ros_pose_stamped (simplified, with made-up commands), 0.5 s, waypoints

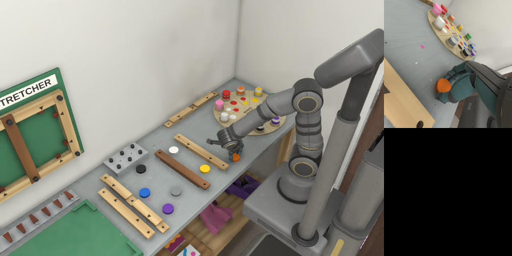R 329 35 7, 0 0 -100, 17 -99 0, 36, tips 13 13 105, 18 62 106, 3 62 106. Base. Camera -224 878 1019, 52 -55 -65, -74 -68 -1
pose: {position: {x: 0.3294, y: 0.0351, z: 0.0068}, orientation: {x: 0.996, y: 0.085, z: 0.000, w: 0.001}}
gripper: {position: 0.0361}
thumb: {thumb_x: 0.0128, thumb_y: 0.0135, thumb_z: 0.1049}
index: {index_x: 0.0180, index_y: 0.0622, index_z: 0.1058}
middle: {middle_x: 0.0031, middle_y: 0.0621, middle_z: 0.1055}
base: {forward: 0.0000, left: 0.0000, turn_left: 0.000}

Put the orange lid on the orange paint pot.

pose: {position: {x: 0.3518, y: 0.0007, z: 0.0648}, orientation: {x: 0.994, y: 0.109, z: 0.001, w: 0.001}}
gripper: {position: 0.0185}
thumb: {thumb_x: 0.0137, thumb_y: 0.0276, thumb_z: 0.1025}
index: {index_x: 0.0174, index_y: 0.0539, index_z: 0.1043}
middle: {middle_x: 0.0034, middle_y: 0.0580, middle_z: 0.1040}
base: {forward: -0.0001, left: -0.0001, turn_left: 0.000}
